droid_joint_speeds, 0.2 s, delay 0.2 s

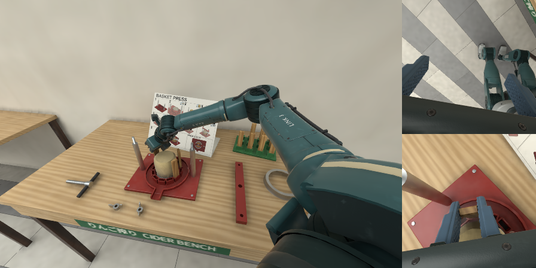R joints 96 36 -115 84 -112 39 48, 642 -176 128, 59 17 -79, 28 -96 0, 24. L joints 128 67 -94 107 -65 115 37, 363 327 391, -1 -1 -100, -15 -99 1, 110. Torso joints 405. Base. Head -35 34. Camera 102 -51 552, 68 -48 -56, -58 -82 0

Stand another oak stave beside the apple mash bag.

[0.00, 0.00, 0.00, 0.00, 0.00, 0.00, 0.00, 0.66, 0.00, 0.00, 0.00, 0.00, 0.00, 0.00, 0.00, 0.00, 0.000, 0.000, 0.000, 0.00, 0.00, 0.00]
